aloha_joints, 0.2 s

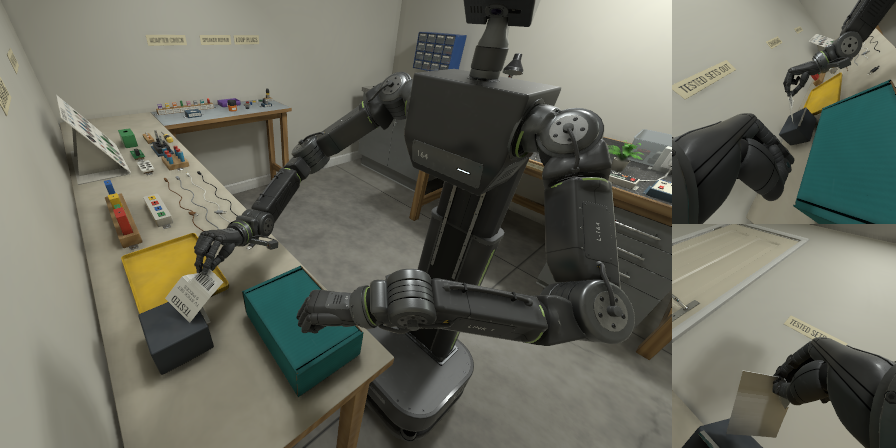R joints 40 38 -61 72 60 26 -4, 675 -166 170, 79 41 -45, 41 20 89, 0, tips 13 36 104, 20 43 105, 5 42 104, -8 33 51, -17 33 46. L joints 37 36 -44 97 66 -44 -18, 569 74 159, 23 -29 -93, -56 74 -37, 0, tips 18 -37 68, 14 -41 105, 6 -37 62, -9 -34 56, -19 -33 50. Torso joints 788. Base. Camera 776 367 627, -54 -62 -57, -78 63 4
[0.648, 0.624, -0.767, 1.690, 1.149, -0.759, -0.321, 0.00, 0.018, -0.037, 0.068, 0.014, -0.041, 0.105, 0.006, -0.037, 0.062, -0.009, -0.034, 0.056, -0.019, -0.033, 0.050, 0.701, 0.669, -1.060, 1.265, 1.049, 0.460, -0.066, 0.00, 0.013, 0.036, 0.104, 0.020, 0.043, 0.105, 0.005, 0.042, 0.104, -0.008, 0.033, 0.051, -0.017, 0.033, 0.046, 0.788, 0.000, 0.000, 0.000]

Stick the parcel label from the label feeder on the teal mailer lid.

[0.648, 0.625, -0.767, 1.690, 1.148, -0.759, -0.320, 0.00, 0.017, -0.038, 0.068, 0.014, -0.041, 0.105, 0.006, -0.037, 0.062, -0.009, -0.034, 0.056, -0.019, -0.033, 0.050, 0.481, 0.655, -0.833, 1.544, 1.215, 0.351, -0.370, 0.00, 0.014, 0.043, 0.101, 0.018, 0.038, 0.103, 0.005, 0.038, 0.103, -0.008, 0.033, 0.050, -0.017, 0.033, 0.044, 0.787, 0.000, 0.000, 0.000]
